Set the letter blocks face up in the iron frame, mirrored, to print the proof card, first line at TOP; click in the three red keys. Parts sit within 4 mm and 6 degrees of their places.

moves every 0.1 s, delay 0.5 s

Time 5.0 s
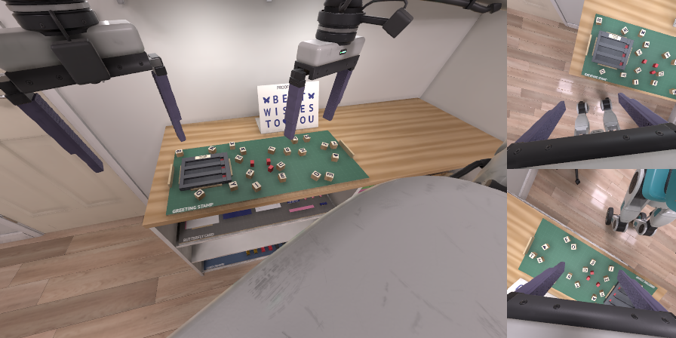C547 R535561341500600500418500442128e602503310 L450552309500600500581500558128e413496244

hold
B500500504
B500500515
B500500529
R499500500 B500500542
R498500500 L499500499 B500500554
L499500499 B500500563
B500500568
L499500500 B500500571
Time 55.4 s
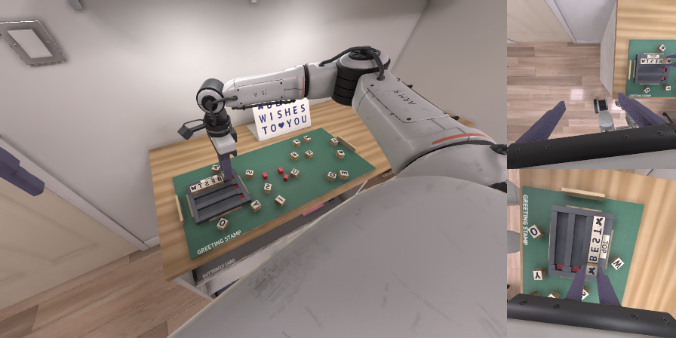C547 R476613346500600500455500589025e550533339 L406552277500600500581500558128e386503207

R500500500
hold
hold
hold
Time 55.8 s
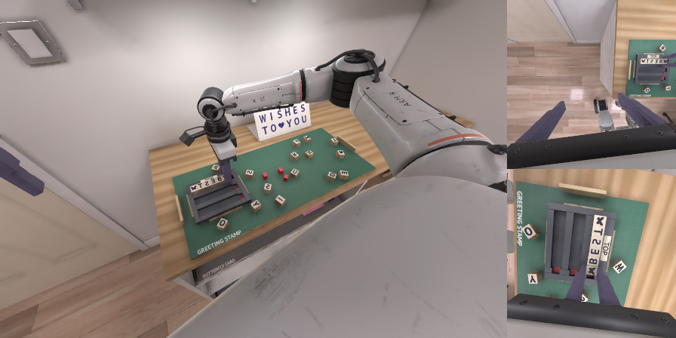C547 R476616346500600500455500589025e549533339 L406552277500600500581500558128e386503207

hold
R500485500
R503473499500502500504
R517479495500509500500
R534493491500518500500
R547500489500525500500
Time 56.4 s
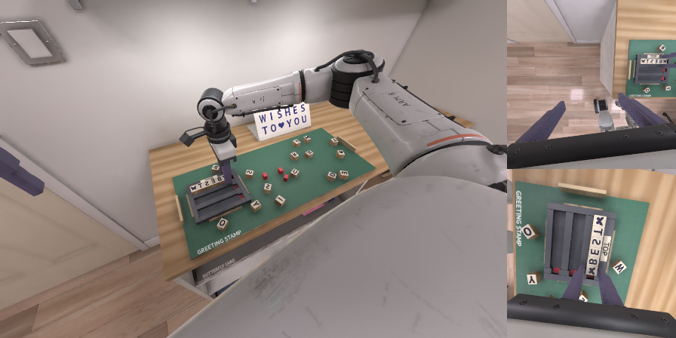C547 R476616346500600500455500589032e549533339 L406552277500600500581500558128e386503207

R553501487500528500500
R553500485499528499500
R548502487499526499500
R536509491500519499500
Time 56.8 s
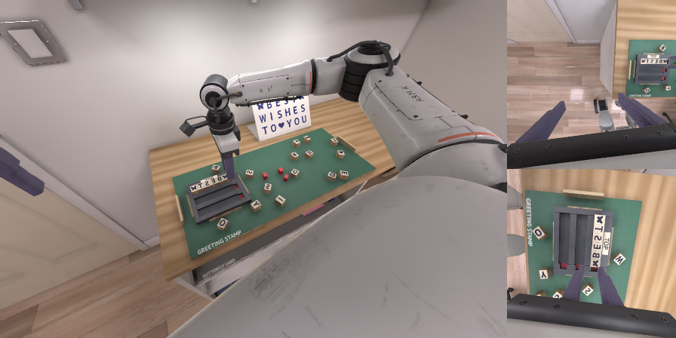C547 R484608344500600500468500595036e558529339 L406552277500600500581500558128e386503207

R523515494500512499500
R512512497499506499500
R504505499
hold
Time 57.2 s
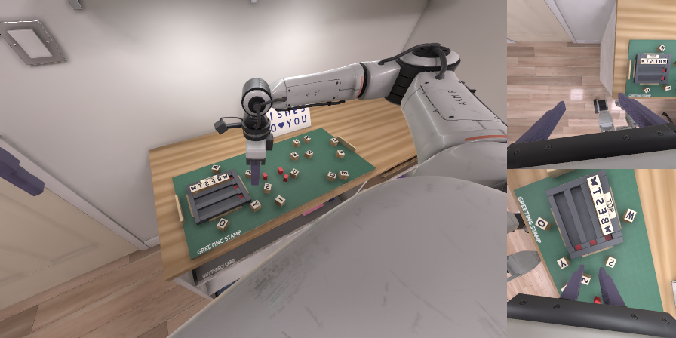C547 R506609338499600500509500600036e581530334 L406552277500600500581500558128e386503207

R500500500500500500500
hold
hold
hold
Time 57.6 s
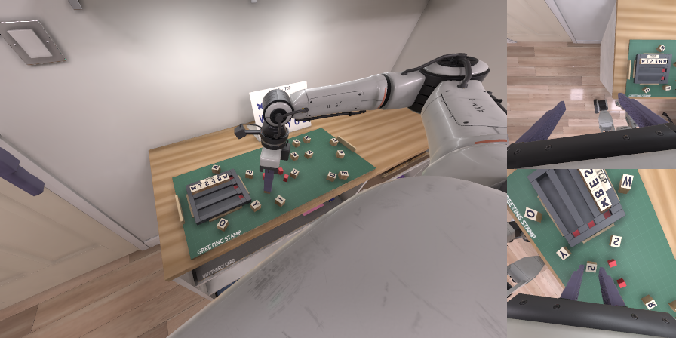C547 R512613336500600500521500598036e586532331 L406552277500600500581500558128e386503207

R500508500
R500514500500499500500e499501501
R500512500e498501501
R500506500500500500485e498500501
hold
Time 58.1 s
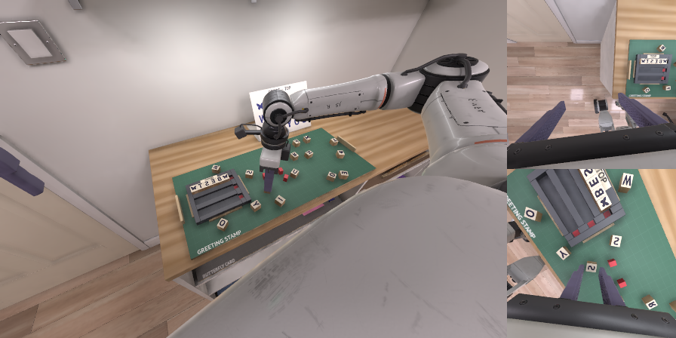C547 R513613336500600500521500598036e586533331 L406552277500600500581500558128e386503207

R500501500
R500501500
hold
hold
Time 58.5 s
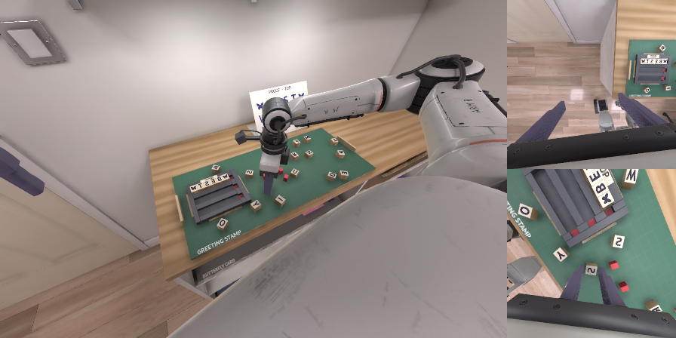C547 R513618336500600500520500598036e586534332 L406552277500600500581500558128e386503207

R500496500
R500478500500500500496
R497463499500499500500
R481473495500493500500
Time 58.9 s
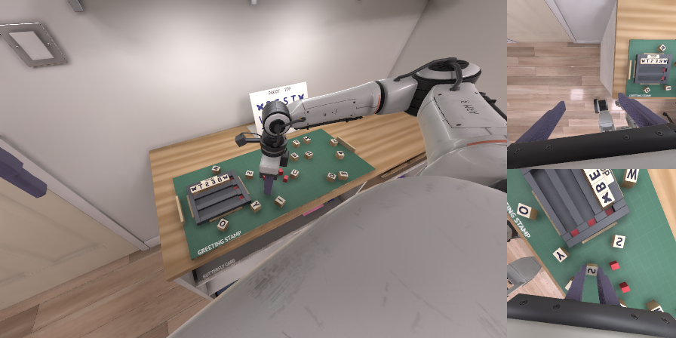C547 R513619336500600500520500598025e585534332 L406553277500600500581500558128e385503207

R462491492500487499500
R447500489500482499500e445493518
R439500487500479500500e437492514
R436499486500478501500e436496509
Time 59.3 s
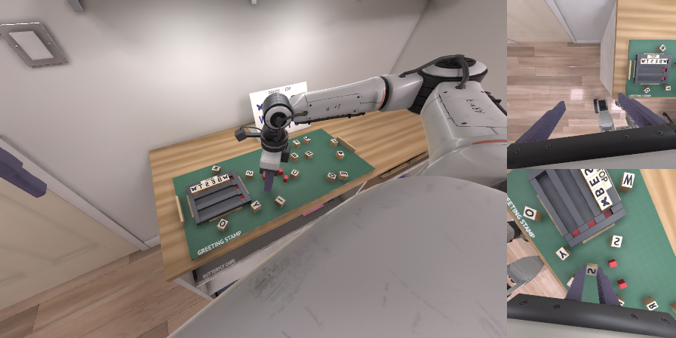C547 R512610336499600500520500598025e586532331 L406553277500600500581500558128e385503207

R436499486500478502500e436498503
R440501487500479501500e441501498
R446501488500481501500
R459504491500486501500
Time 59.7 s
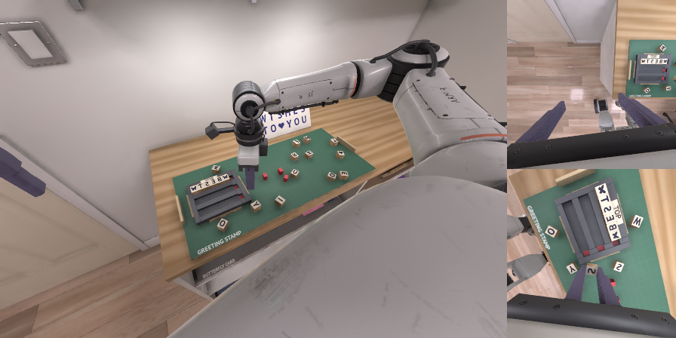C547 R491607331501600500494500600025e564527338 L406552277500600500581500558128e386503207

R474506495500491502500
R487505498
R496502500500499501500
hold
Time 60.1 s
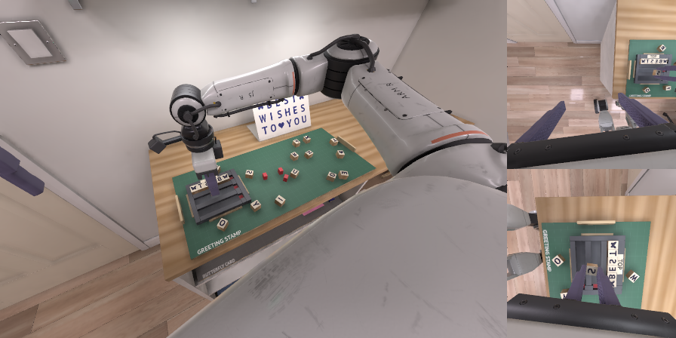C547 R464607325501600500463501593025e537528337 L406552277500600500581500558128e386503207

hold
hold
R500508500
R500516500
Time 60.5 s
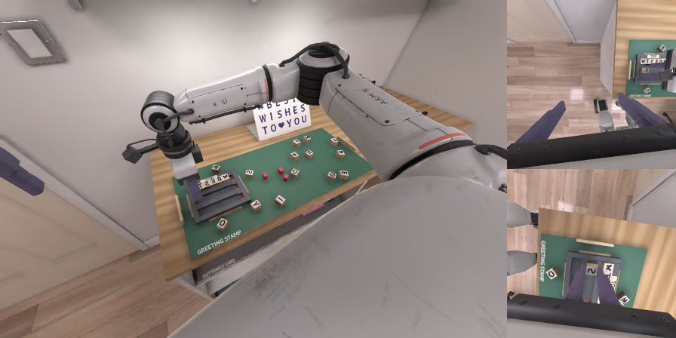C547 R457609324500600500455500589025e530529336 L406552277500600500581500558128e386503207

R500516500
R499511500
R498508499
R498506499501500500510
R499503499500500500507
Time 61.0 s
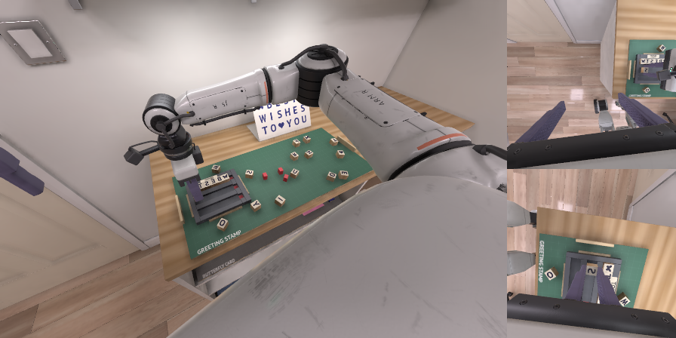C547 R457612324500600500455500589025e530531336 L406552277500600500581500558128e386503207

hold
hold
hold
hold
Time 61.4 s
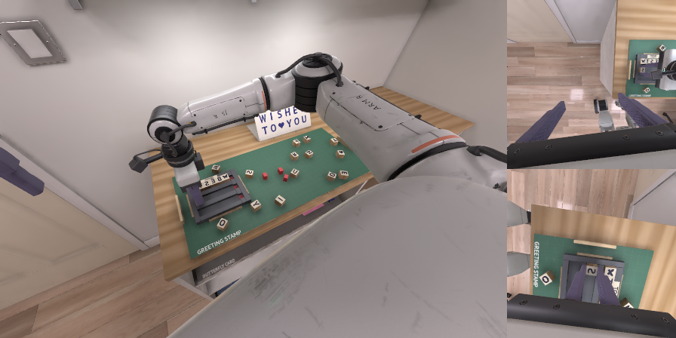C547 R456616324500600500455500589025e529533336 L406552277500600500581500558128e386503207

hold
hold
R500485500
R503472501500499500504
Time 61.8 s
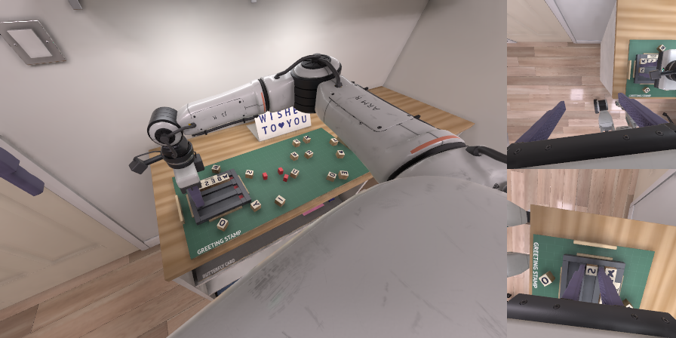C547 R456616323500600500455500589032e529533336 L406552277500600500581500558128e386503207

R519479505500495500500
R538493509500492500500
R553500513500489500500
R561500515500487499500e559496504
R564500514500486499500
R564500514500485499500
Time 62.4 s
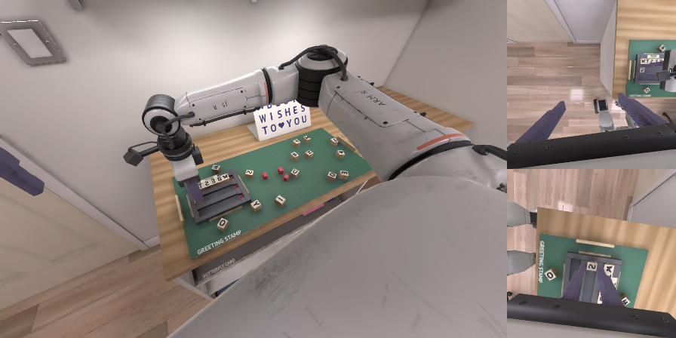C547 R460608324500600500452500588035e533529337 L406552277500600500581500558128e386503207

R564500515499485499500
R564501515499486499500
R564501515500486499500e560504475
R564500515500486499500
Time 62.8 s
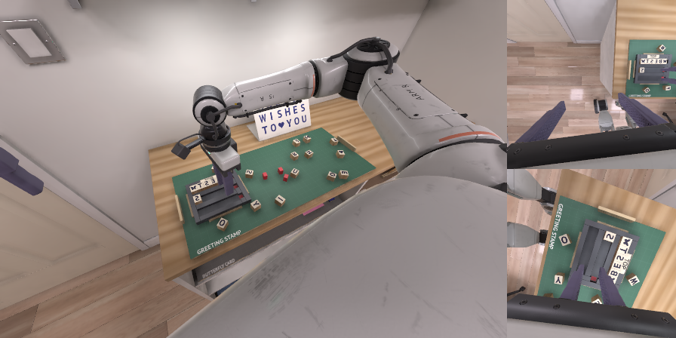C547 R485608330499600501437499577036e560528339 L406552277500600500581500558128e386503207

R564500515500486499500
R565501516500486498500
R565500516500486498500
R565500516500486499500
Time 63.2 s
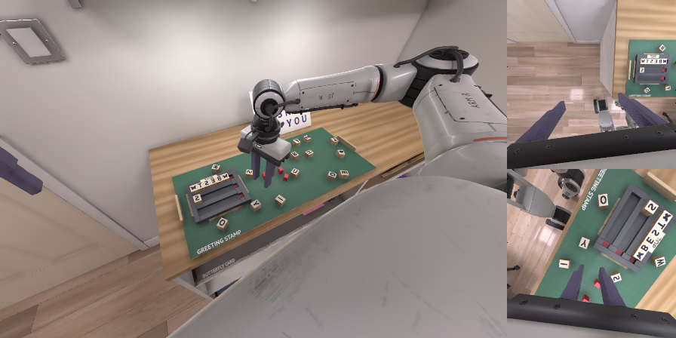C547 R513608337499600500421499561036e588531330 L406552277500600500581500558128e386503207

R565500516500486499500
R564500515500486499500
R560500514500487499500e516510469
R554502513500488499500e511509476
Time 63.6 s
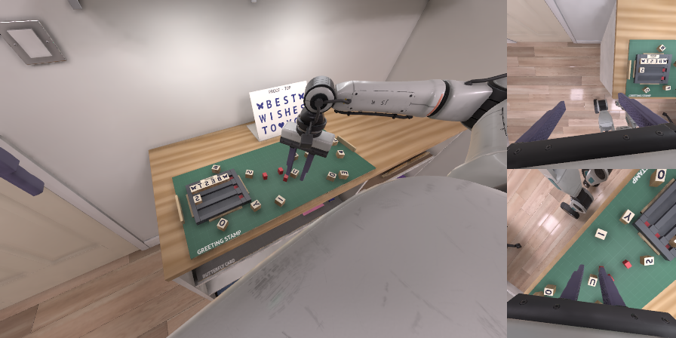C547 R542608344499600500410499543036e611536313 L406552277500600500581500558128e386503207

R541509510500491499500
R527516507500495499500
R513512504501498498500
R504504502501499499500
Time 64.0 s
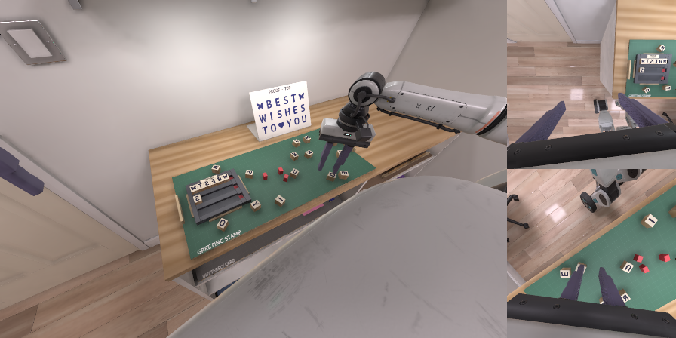C547 R569608350499600500403499523036e622541296 L406552277500600500581500558128e386503207

hold
hold
hold
R500508500
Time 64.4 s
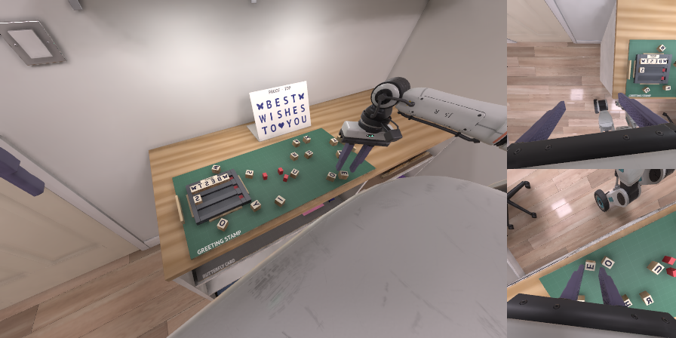C547 R582613353500600500401500514036e624542291 L406552277500600500581500558128e386503207

R501514500
R501512500
R500506500500500500485
hold
hold
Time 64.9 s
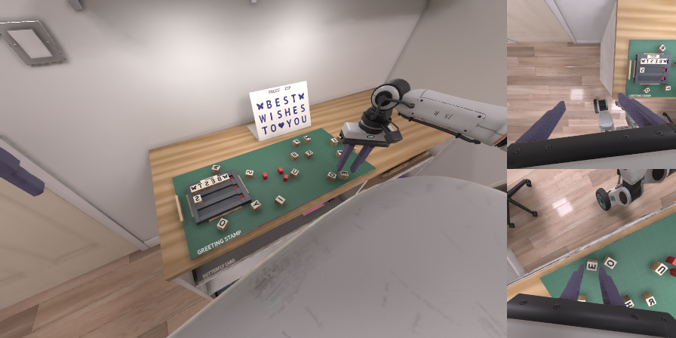C547 R582613353500600500401500513036e624542291 L406552277500600500581500558128e386503207

hold
hold
hold
R500497500
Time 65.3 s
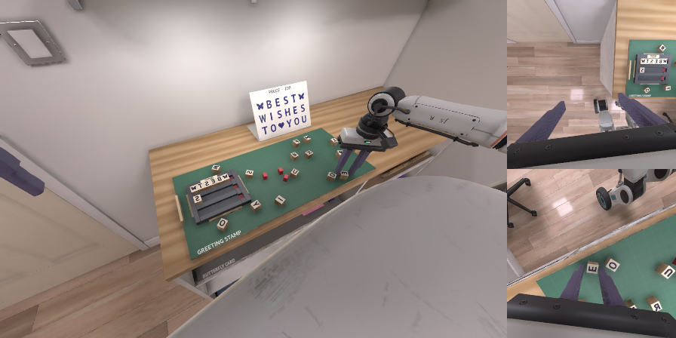C547 R583618353500600500401500513036e624541291 L406552277500600500581500558128e386503207

R500479500
R497463499500501500500e500504499
R481472496500504500500
R464491492500508500500
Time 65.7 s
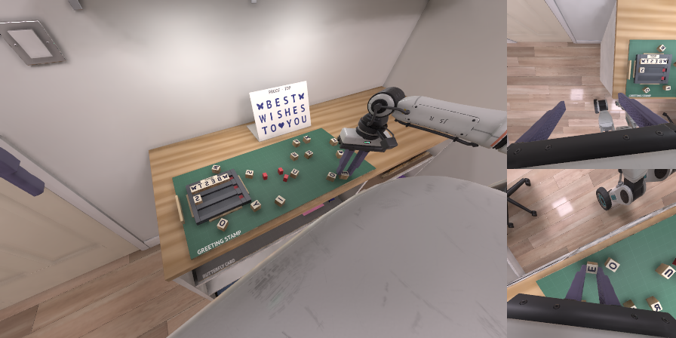C547 R583618353500600500401500513025e624542291 L406552277500600500581500558128e386503207

R450500489499512499500
R442500488499513500500
R439500487500514501500
R439500487500514501500
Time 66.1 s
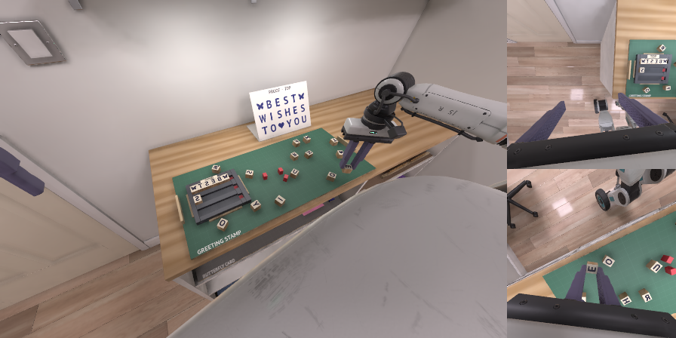C547 R579607353499600501401499516025e624542292 L406552277500600500581500558128e385503207

R439500487500514501500
R439500487500514501500
R440500487500514501500e458487537
R439500487500515501500
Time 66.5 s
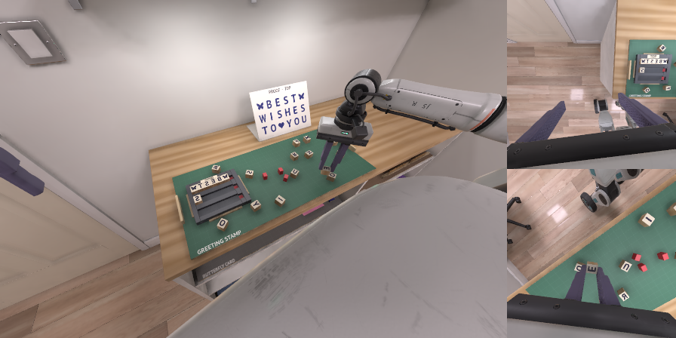C547 R555607347501600500406501535025e617538305 L406552277500600500581500558128e386503207

R439499487500515501500
R439500487500514501500
R440500488500514501500
R439500487500514501500
